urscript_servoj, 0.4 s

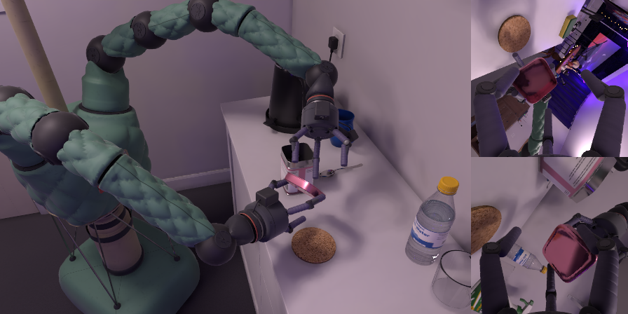R joints 2 70 8 48 76 59 -103, 776 68 103, 30 94 -16, -86 34 37, 95. L joints 9 59 -3 57 50 58 -132, 785 103 166, 36 -81 -47, 89 16 42, 102. Torso joints 148. Camera 1000 -475 687, -47 63 -62, 83 56 -6
servoj([0.0288, 1.2266, 0.1416, 0.8406, 1.3203, 1.0376, -1.8036]) # right
rq_move(18) # right
servoj([0.1529, 1.0324, -0.0442, 0.9938, 0.8707, 1.0110, -2.3100]) # left
rq_move(0) # left
set_torso([0.148])

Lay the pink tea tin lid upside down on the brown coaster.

servoj([-0.0071, 1.2499, 0.0726, 0.7631, 1.0108, 0.9948, -1.7697]) # right
rq_move(43) # right
servoj([0.2437, 0.8970, -0.0493, 1.0741, 0.8395, 1.1171, -2.3198]) # left
